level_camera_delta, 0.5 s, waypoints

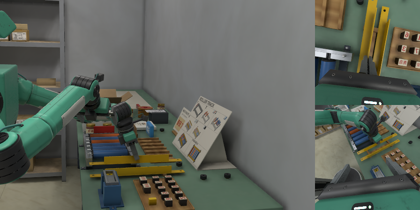R -199 315 1339, 10 66 75, 99 0 -13, 110. L -74 526 1577, 33 94 7, 22 0 -98, 3. Base. Camera 600, 1 19 98, 100 -3 0

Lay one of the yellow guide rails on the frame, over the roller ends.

R500500500 L493418523500509500498 B500500500
